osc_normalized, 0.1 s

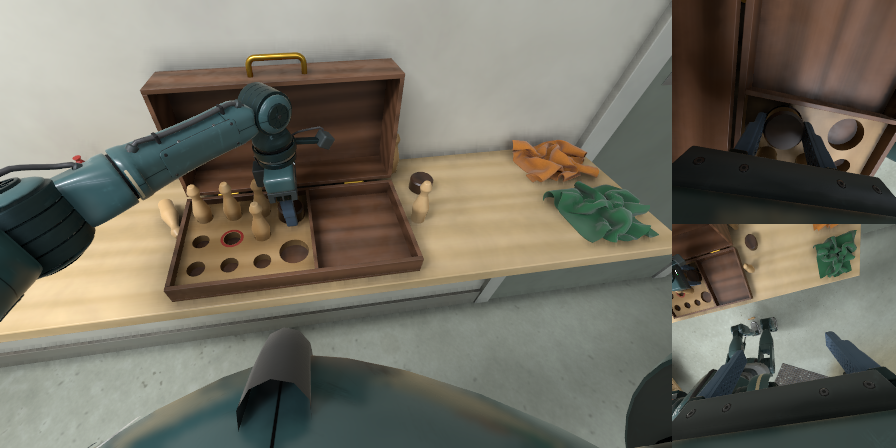R 331 -348 1330, 0 0 -100, 0 -100 0, 110. L 541 16 886, 0 -7 -100, -100 1 0, 49. Base. Head -8 48. Camera 107 -11 1315, 66 -9 -74, -14 -99 0

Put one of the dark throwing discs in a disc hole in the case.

[0.000, 0.000, 0.000, 0.000, 0.000, 0.000, -1.00, -0.002, -0.009, 0.010, 0.000, 0.000, 0.000, 0.20, 0.000, 0.000, 0.000, 0.000, 0.000]
